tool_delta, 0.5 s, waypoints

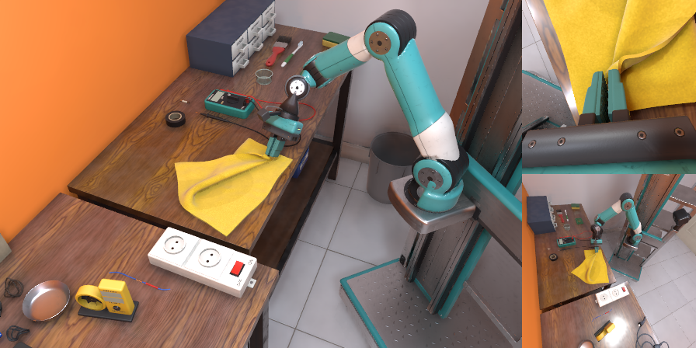R 28 849 960, -36 79 -49, -81 0 58, 4. Camera 1632, 0 70 72, 100 1 0

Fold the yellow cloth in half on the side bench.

R500500499500500500536
